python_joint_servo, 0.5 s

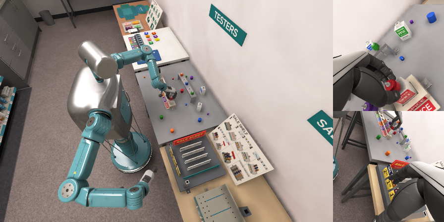R joints 124 116 -114 108 113 -80 -67, 280 -484 188, 0 0 -100, 51 86 0, 96, tips 15 -12 123, 21 106 124, 4 106 125. L joints 85 41 -104 118 35 -80 100, 475 165 96, 0 1 -100, -98 -20 0, 20, tips 16 -29 124, 24 -64 125, 7 -64 125. Torso joints 343. Base. Camera 380 -660 1114, 3 56 -83, 100 -9 -2
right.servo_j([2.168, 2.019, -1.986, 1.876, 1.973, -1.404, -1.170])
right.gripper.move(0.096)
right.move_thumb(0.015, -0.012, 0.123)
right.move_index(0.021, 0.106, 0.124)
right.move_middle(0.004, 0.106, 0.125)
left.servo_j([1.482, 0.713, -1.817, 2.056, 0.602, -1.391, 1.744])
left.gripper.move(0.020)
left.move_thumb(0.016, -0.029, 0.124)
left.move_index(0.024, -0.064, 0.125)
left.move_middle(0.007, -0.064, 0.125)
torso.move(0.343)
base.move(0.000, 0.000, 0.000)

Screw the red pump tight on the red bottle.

right.servo_j([2.167, 2.018, -1.986, 1.875, 1.973, -1.404, -1.170])
left.servo_j([1.733, 0.857, -2.106, 1.934, 1.020, -0.529, 0.628])
left.gripper.move(0.004)
left.move_thumb(0.017, -0.046, 0.119)
left.move_index(0.023, -0.056, 0.123)
left.move_middle(0.006, -0.055, 0.122)
